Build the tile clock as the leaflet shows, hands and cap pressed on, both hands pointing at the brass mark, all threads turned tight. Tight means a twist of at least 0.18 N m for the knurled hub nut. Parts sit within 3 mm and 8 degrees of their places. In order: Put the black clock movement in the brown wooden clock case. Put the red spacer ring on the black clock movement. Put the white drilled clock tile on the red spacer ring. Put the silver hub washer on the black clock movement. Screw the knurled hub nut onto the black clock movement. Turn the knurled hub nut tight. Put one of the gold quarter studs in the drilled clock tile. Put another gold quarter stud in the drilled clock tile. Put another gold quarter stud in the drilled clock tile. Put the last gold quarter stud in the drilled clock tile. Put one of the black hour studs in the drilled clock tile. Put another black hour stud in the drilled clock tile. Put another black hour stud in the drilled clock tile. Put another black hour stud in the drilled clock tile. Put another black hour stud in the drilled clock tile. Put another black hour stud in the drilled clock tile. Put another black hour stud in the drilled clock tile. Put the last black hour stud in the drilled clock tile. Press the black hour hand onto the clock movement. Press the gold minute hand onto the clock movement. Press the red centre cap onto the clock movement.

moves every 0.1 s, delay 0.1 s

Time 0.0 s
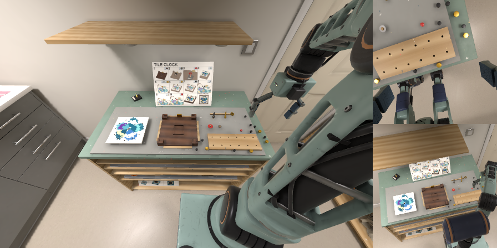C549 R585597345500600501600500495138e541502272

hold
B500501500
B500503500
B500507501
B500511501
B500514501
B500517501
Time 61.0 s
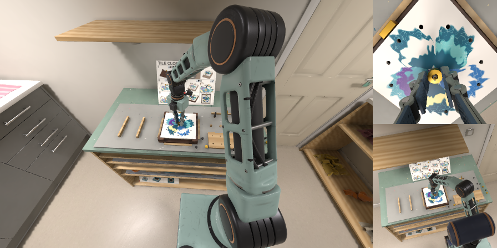C549 R487639374500600500577500437024e521520311

R501500500500557499500e489500496
R500500500500557499500
R500500500500557499500
R500500500501558499500
R501500500501553499500
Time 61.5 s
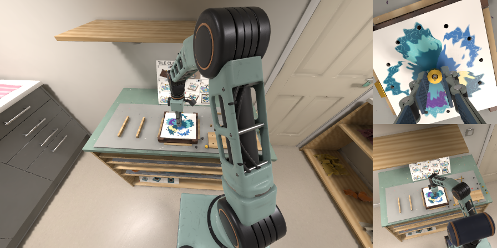C549 R487639374500600500491500400024e514519308

R501500500500533500500
R501500500500512500500
hold
hold
R500500500500500500510
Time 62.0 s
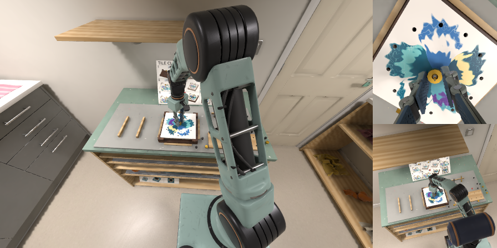C549 R487639374500600500434500425024e510519306

hold
hold
hold
R500500500500496500500
R500500500500476500500
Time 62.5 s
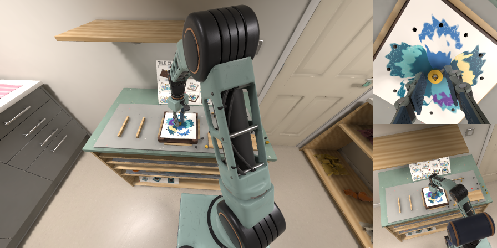C549 R487639374500600500434500425034e510519306

R500500500500454500500
R500500500499444500500
R500500500499442500500
R500500500499442501500
R500500500500442501500e517501507
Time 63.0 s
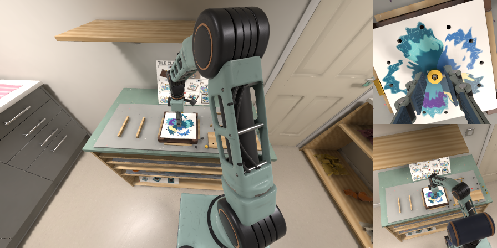C549 R487639374501600500496500400034e515519309

R500500500500443500500
R500500500500443500500
R499500500499443500500
R500500500499443500500
R500500500499443500500
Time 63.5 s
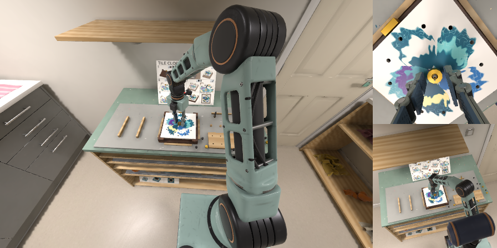C549 R487639374501600500587500450034e523520312

R500500500499443501500e518504508
R499500500499442501500
R500500500500442500500
R500501499500442500500
R500501500500443500500
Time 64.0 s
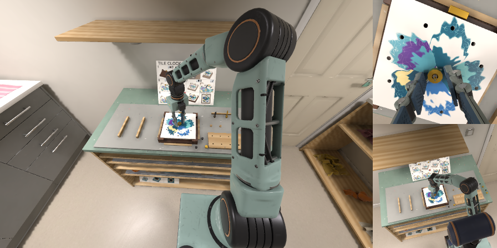C549 R486640374500600500584500554034e531522315

R500500500499444500500e519509508
R500500500499443500500
R500500501500443501500
R500500500500443501500
R500500499500442500500
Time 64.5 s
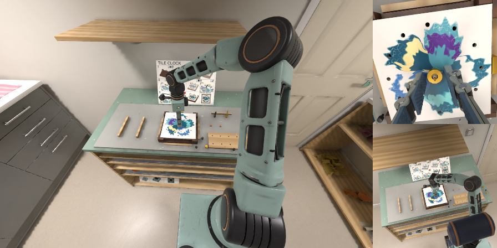C549 R487639374500600500491500600034e541526320

R500500500500442500500
R500500500499442500500e518515511
R500500501500447500500
R500501501500467500500
R500500499500489500500
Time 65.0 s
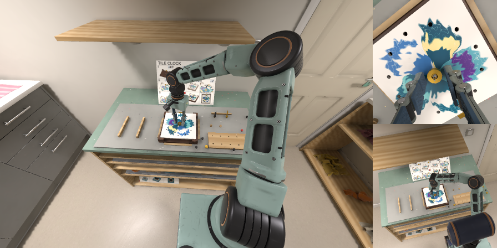C549 R487639374500600500408500538034e550533325

R499500499
hold
R500500500500500500481
R500500500
hold
